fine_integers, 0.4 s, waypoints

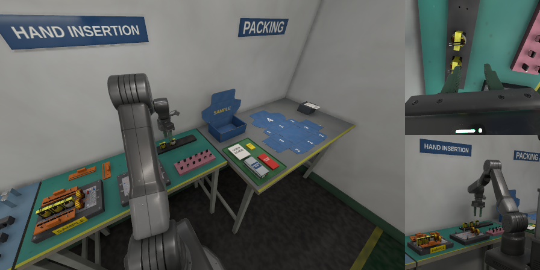R 623 -230 122, -1 1 -100, -97 -26 1, 44. Base. Camera -94 -46 701, 67 -41 -62, -52 -85 0
62297,-23025,12246,24943,-19092,-141,4356,0,0,0

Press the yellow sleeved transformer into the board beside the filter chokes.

66099,-26585,9306,22222,-22241,2,4356,-19,-22,0
